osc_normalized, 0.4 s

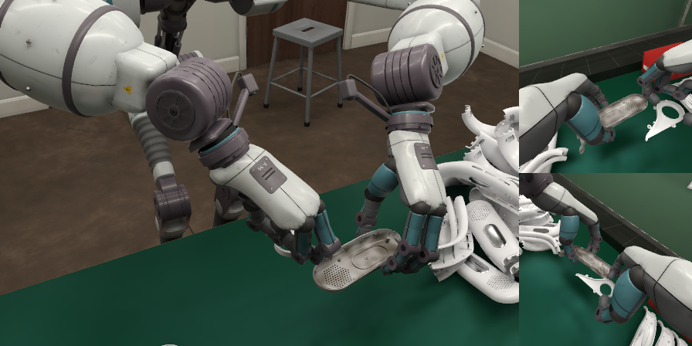R 863 -131 166, -9 15 -98, 91 41 -2, 23, tips 25 28 133, 25 89 135, 8 55 86. L 906 -4 150, 0 -37 -93, -100 0 0, 47, tips 20 -23 153, 30 -92 155, 6 -89 155. Camera 1297 -396 655, -73 37 -58, 45 90 1

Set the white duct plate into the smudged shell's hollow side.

[0.272, 0.077, 0.068, 0.006, -0.005, -0.240, 0.65, 0.000, 0.000, 0.000, 0.000, 0.000, 0.000, 0.000, 0.000, 0.000, 0.001, 0.004, 0.000, 0.000, 0.000, 0.000, 0.46, 0.000, 0.000, 0.000, 0.000, 0.000, 0.000, 0.000, 0.000, 0.000]
